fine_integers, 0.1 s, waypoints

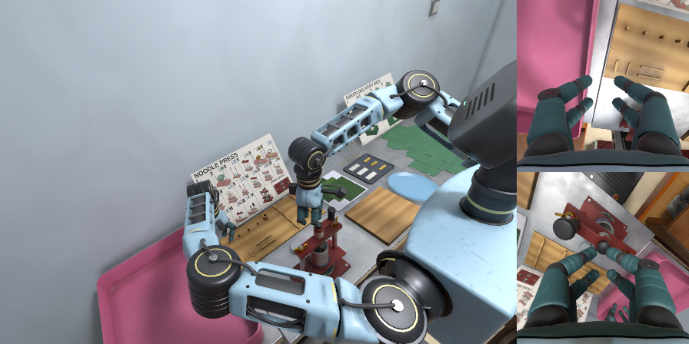R 357 113 283, -2 1 -100, -56 83 2, 11, tips 19 -15 131, 19 12 131, -19 13 131, -19 -13 131. L 565 330 174, 0 0 -100, 18 -98 0, 28, tips 18 22 131, 19 -22 131, -19 -23 131, -19 23 131. Base. Camera 11 429 832, 70 -37 -61, -57 -80 -17
35730,11314,28267,9171,-29917,-279,1135,1881,-1542,13120,1857,1213,13054,-1857,1313,13104,-1857,-1319,13068,56542,33023,17389,31271,2774,34,2831,1829,2241,13083,1857,-2211,13104,-1857,-2264,13080,-1857,2252,13095,0,0,0

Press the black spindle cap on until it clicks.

35730,11314,30267,9185,-30024,-434,3550,1882,-2537,13138,1857,2607,13101,-1857,2516,13095,-1857,-2501,13074,56416,33004,17504,31306,2756,-93,2850,1826,2193,13079,1857,-2197,13088,-1857,-2239,13077,-1857,2302,13088,-13,-4,-7
